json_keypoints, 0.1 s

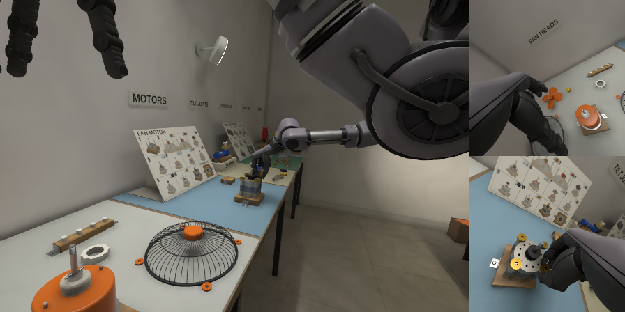R 433 -551 106, 0 0 -100, 83 -56 0, 13, tips 15 33 124, 22 60 125, 5 61 124, -11 41 64, -27 38 57. L 602 157 394, 0 0 -100, -100 0 0, 96, tips 15 12 123, 26 -105 124, 5 -106 125, -16 -106 122, -40 -102 103. Base. Camera 406 342 360, 15 -97 -20, -99 -16 5
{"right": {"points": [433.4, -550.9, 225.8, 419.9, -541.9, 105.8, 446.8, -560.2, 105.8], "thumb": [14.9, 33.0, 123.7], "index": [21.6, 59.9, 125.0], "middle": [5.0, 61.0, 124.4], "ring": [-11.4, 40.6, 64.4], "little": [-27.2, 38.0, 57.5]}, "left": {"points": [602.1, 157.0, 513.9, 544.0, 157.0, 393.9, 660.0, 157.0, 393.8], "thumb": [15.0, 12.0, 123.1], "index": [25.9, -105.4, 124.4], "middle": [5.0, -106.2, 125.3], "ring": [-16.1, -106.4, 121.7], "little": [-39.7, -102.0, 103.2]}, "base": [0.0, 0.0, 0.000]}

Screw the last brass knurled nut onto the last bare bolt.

{"right": {"points": [434.5, -552.3, 225.8, 430.3, -543.3, 105.8, 439.5, -561.1, 105.8], "thumb": [16.1, 45.6, 119.2], "index": [21.2, 54.3, 122.9], "middle": [5.0, 56.3, 122.5], "ring": [-11.4, 40.5, 61.5], "little": [-27.1, 37.9, 56.0]}, "left": {"points": [602.5, 157.2, 514.2, 544.4, 157.2, 394.2, 660.4, 157.2, 394.2]}, "base": [0.0, -0.1, 0.000]}
